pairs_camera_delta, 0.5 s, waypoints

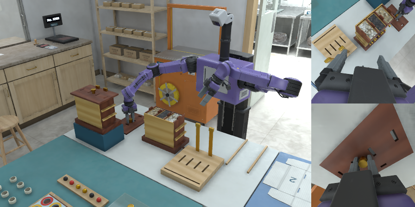R -174 117 2001, 3 90 44, -92 20 -34, 27. L 255 -23 1605, -53 76 39, 1 -45 89, 94. Base. Camera 1009, -3 -90 -44

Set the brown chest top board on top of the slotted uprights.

R: position x=-1 y=-32 z=-16 grip=-27 | L: position x=+0 y=+0 z=+0 grip=+1 | base forward=+0 left=+0 turn_left=+0.0
